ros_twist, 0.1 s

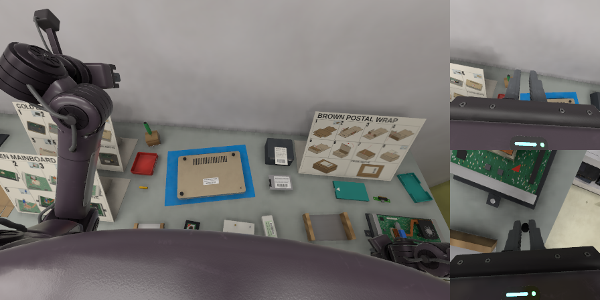R 213 -536 46, 11 -25 -96, -90 -43 0, 12. L 500 329 516, 78 8 -62, 10 -99 0, 14. Base. Camera 123 4 826, 52 5 -85, 9 -100 0

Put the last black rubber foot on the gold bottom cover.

right_twist: {linear: {x: 0.053, y: 0.127, z: 0.180}, angular: {x: 0.00, y: -0.01, z: 0.66}}
right_gripper: {position: 0.000}
left_twist: {linear: {x: -0.003, y: 0.001, z: 0.001}, angular: {x: 0.00, y: 0.00, z: 0.00}}
left_gripper: {position: 0.014}
cmd_vel: {linear: {x: 0.000, y: 0.000}, angular: {z: 0.00}}
